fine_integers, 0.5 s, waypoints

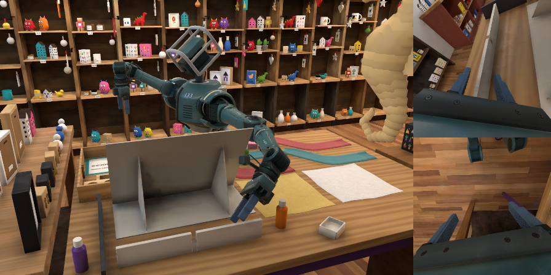R 389 -148 142, 0 0 -100, 0 100 0, 110. L 378 866 66, 82 26 -51, -13 -79 -61, 50. Base. Camera 827 1490 560, -46 -82 -33, -87 49 -1
38926,-14834,14233,7,31415,4,11000,37809,86559,6629,-22944,5487,-11439,5000,0,0,0

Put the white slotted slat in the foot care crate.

38926,-14839,14232,12,31415,4,11000,38638,86770,4411,-22948,5484,-11426,5000,-2,-12,0
